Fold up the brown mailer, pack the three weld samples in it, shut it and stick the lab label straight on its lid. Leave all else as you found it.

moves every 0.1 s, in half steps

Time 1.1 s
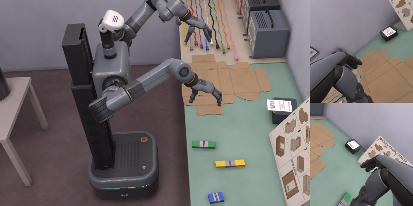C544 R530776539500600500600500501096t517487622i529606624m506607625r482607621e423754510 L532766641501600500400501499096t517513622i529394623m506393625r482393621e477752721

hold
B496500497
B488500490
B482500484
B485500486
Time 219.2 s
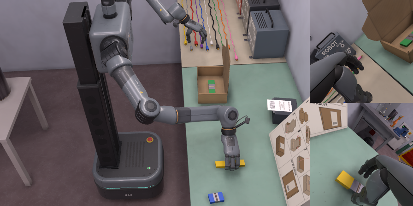C544 R559832495499600500501500400052t517512624i527581625m506581624r484581621e468764514 L535806696505600499402505520061t517492623i527415625m506414625r484414621e442726753

R498536500
R498526500
R500514502
R500512502i500501500
R500512500t500505500i500495500m500495500r500495500
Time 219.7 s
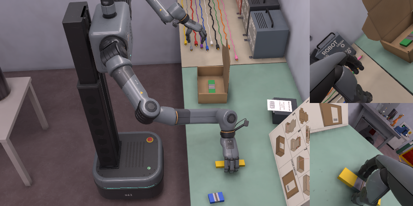C544 R558836495501600500501500400052t516513624i527581625m506581624r484581621e469767516 L534806696505600499402505520061t517492623i527415625m506414625r484414621e442726753

hold
Rr500495500
Ri500495500m500495500r500495500
Rt501505500m500495500r500495500
Ri500495500r500495500
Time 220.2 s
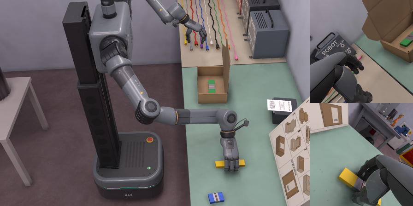C544 R558836495501600500501500400045t516514624i526579625m506573624r485573621e469767515 L534806696505600499402505520061t517492623i527415625m506414625r484414621e442726753

Rt501505500i500495500m500495500r500495500
Rt501506500i500495500m500496500r500495500
Ri499495500m500495500r500495500
Rt501506500i499494500m500495500r500495500
Rt501506500r500495500
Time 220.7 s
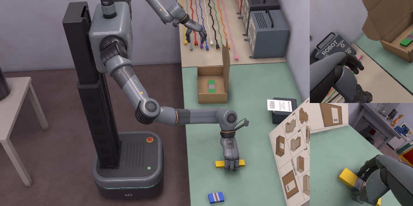C544 R559836495501600500501500400037t516517624i526576625m506566624r486565621e469767515 L534806696505600499402505520061t517492623i527415625m506414625r484414621e442726753

Rt500507499i499494499m500495500r500495500
Ri499493499m500495500r500499500
Rt500507500m500501500
Rt501502500i500496500
Ri500496500
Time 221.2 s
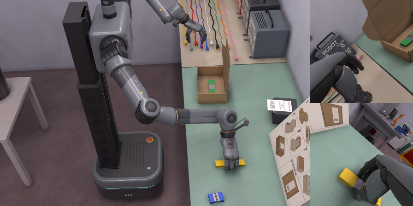C544 R559836495501600500501500400030t516520624i525568624m506566625r486564621e469767515 L534806696505600499402505520061t517492623i527415625m506414625r484414621e442726753

hold
Ri500496500
Ri500496500
Ri500496500
Ri500495500
Ri500495500
Ri499495500
Ri499494500
Rt501518497i499492497m500496499r500497499
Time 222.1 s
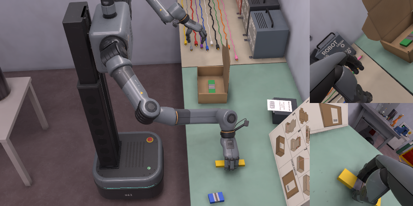C544 R559835495501600499501499400029t517518624i525562626m506566625r486564621e469767515 L535806696505600499402505520061t517492623i527415625m506414625r484414621e442726753

Rt503533491i499484494m500492497r500495498
R498514502503500504500t505543484i498478490m500489496r500494498
Rt505540484i498476490
Rt505541484i498474489m500489496
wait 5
R498504502
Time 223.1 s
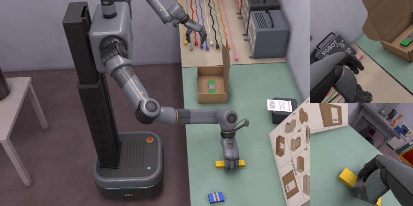C544 R559836495501600499501499400024t516523624i525563625m506563624r486563621e469767516 L535806696505600499402505520061t517492623i527415625m506414625r484414621e442726753

R498488502
R498472500
R500456498
R498460502
R500474502
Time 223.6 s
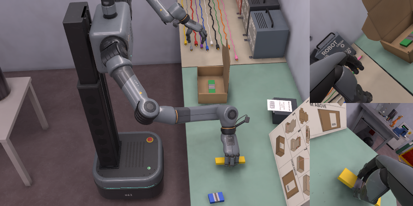C544 R558829495500600500501500400024t516523624i525562625m506563624r486563621e468764514 L535806696505600499402505520061t517492623i527415625m506414625r484414621e442726753

hold
hold
hold
R497460509500498500500e496480488
R494428525500494500500e490470479
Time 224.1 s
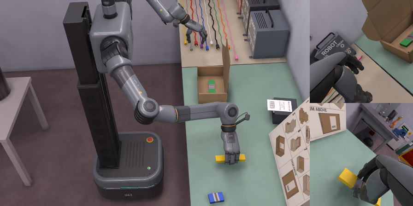C544 R558824496500600500502500400024t516523624i525562625m506563624r486563621e467763513 L535806695505600499402505520061t517492623i527415625m506414625r484414621e442726753

R491438556500482500500e482476479
R484470588500472500500e479492485
R485484602500466500500e482498491
R483486604500466500500e487500494
R483488606502466502500e494504499
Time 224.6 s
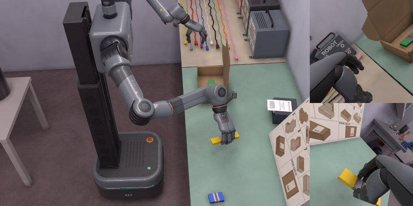C544 R554817520500600500529499404024t516523624i525562625m506563624r486563621e463760509 L535806695505600499402505520061t517492623i527415625m506414625r484414621e442726753

R483488606502466502500e500504502
R483488606500466500500e503506504
R483486604500466500500e507508507
R481488605502466502500e512510510
R483488604502466502500e516510513
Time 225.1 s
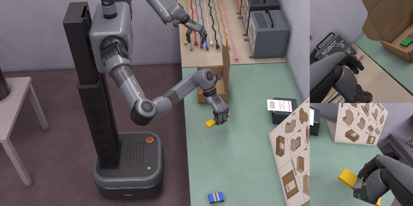C544 R550814549500600500558500418024t516523624i525562625m506563624r486563621e464762510 L535806695505600499402505520061t517492623i527415625m506414625r484414621e442726753

R483486604502466500500e521512517
R483486604502466500500e524514520
R483488604500466500500t507541483e529516526
R483486604500466500500e531514529
R483486604502466502500e534514533
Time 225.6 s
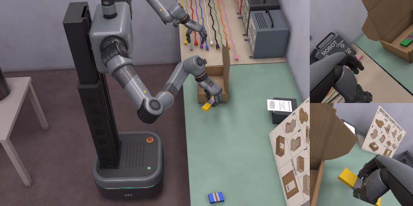C544 R545811577500600500581500441023t517523624i525563625m506563624r486563621e471766517 L535806695505600499402505520061t517492623i527415625m506414625r484414621e442726753

R485488604502466502500e537514536
R489490603500466500500e539512540
R493490605500466500500e540512546
R505494603502466500500e543508552
R517500603502466500500e546504555
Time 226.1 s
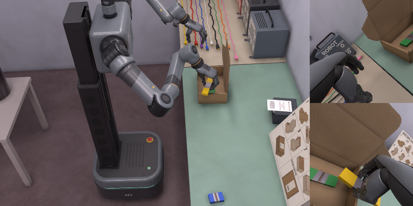C544 R544810603500600500594500466023t517523624i525563625m506563624r486562621e482769528 L535806696505600499402505520061t517492623i527415625m506414625r484414621e442726753

R525502601502466500500e546500559
R529506599502468500500e542498560
R525524579502474500500
R519548554502482500500
R512572524
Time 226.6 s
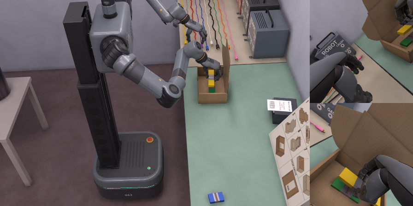C544 R551818627499600500600501493023t517523624i525563625m506563624r486562621e491771543 L535806696505600499402505520061t517492623i527415625m506414625r484414621e442726753

R509582505502498500500
R504570497e489518506
R502546498t503531490i498480492m500492497r500496499e494508503
R499522496500500498500t501511498i499493498m500497499r500499500
Rt500499500i500501500m500501500r500501500
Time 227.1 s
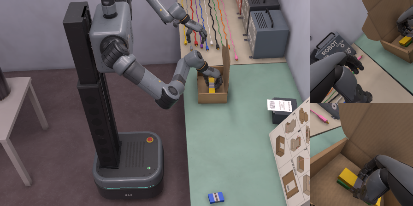C544 R552831627500600500600500494025t517522624i525563625m506563624r486563621e489775545 L535806696505600499402505520061t517492623i527415625m506414625r484414621e442726753

Rt500499500i500501500r500502500
Rt500499500i500502500m500502500r500502500
Rt500499500i500502500m500502500r500503500
Rt500496500i501506500m500506500r499506500
R500500500t500492499i501512499m500511500r499511500
Rt500495499m500510500r499510500
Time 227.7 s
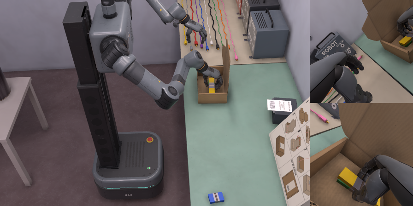C544 R552832626500600500600500493037t517517624i526571625m506570624r485570621e489775545 L535806696505600499402505520061t517492623i527415625m506414625r484414621e442726753

Rt500499499i501506499
Rt500502500
Rr500501500
hold
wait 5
R496456501
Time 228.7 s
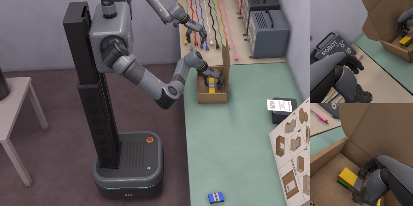C544 R552831627500600500600500493044t517516623i526577624m506577624r485577621e489775545 L535806696505600499402505520061t517492623i527415625m506414625r484414621e442726753

R493414497t500497500i500503500m500503500r500503500
R493410483500504500500t500492500i501509500m500509500r499509500
R492430463500508500500t500491500m500509500r499509500e501476469
R493462432500516500500e486482452
R493488408500522502500e470488440
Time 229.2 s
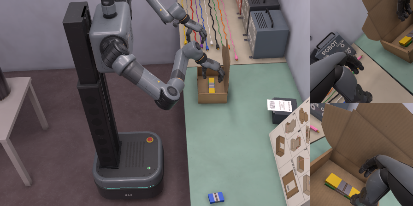C544 R550813619501600500599499487061t517508623i527585624m506585624r484586621e488770537 L535806696505600499402505520061t517492623i527415625m506414625r484414621e442726753

R491502396498524502500
R490502392498524500500
R492502394500524500500
R493502396500524500500e454478443
R493504396498524500500
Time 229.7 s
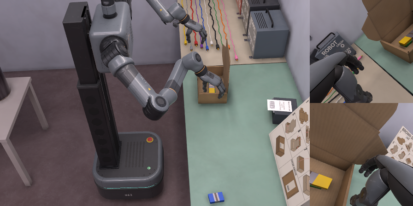C544 R548814590500600501594500465062t517507623i527586624m506586624r484586621e476766520 L535806696505600499402505520061t517492623i527415625m506414625r484414621e442726753

R492504394498524502500
R492502394498524502500
R492502394498524500500e452466457
R492502394500524500500e453460459
R492502394500524500500e454462465
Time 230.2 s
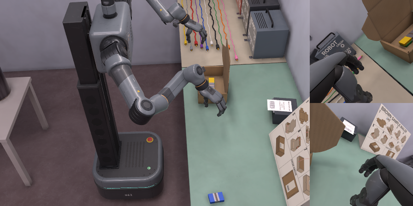C544 R546814561500600501583500445062t517507623i527586624m506586624r484586621e462758508 L535806696505600499402505520061t517492623i527415625m506414625r484414621e442726753

R492502394498524500500e457464471
R492502394498524500500e459462474
R492502394500524500500e462460478
R492502394500524500500e469460483
R492502394498524500500e469462485
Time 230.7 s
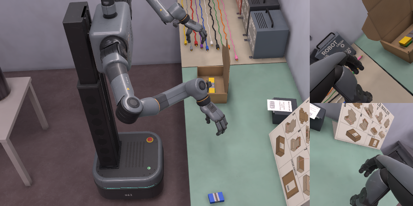C544 R544815532500600501569501427062t517507623i527586624m506586624r484586621e451747501 L535806696505600499402505520061t517492623i527415625m506414625r484414621e442726753

R492502394498524500500e474464488
R492502394500524500500
R492502394500524500500
R492502392498524500500
R492502392498524500500
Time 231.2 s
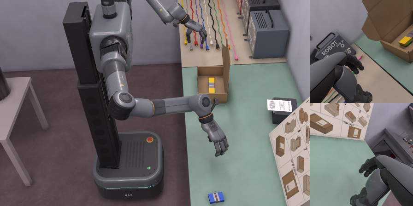C544 R541816503500600500551501414062t517507623i527586624m506586624r484586621e445739499 L535806696505600499402505520061t517492623i527415625m506414625r484414621e442726753

R494500393500524500500
R492502394500524500500
R492502394498524500500
R492502392498524500500e504504501
R492502394498524498500e512506502
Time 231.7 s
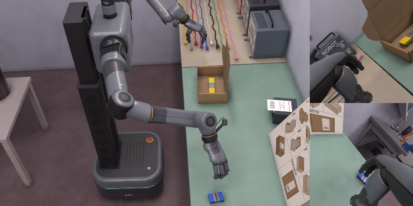C544 R539816474499600501530501405062t517507623i527586624m506586624r484586621e445739499 L535806696505600499402505520061t517492623i527415625m506414625r484414621e442726753

R493504396498524498500
R493518410498520500500
R495532432498514500500
R498524464498508500500
R498510490
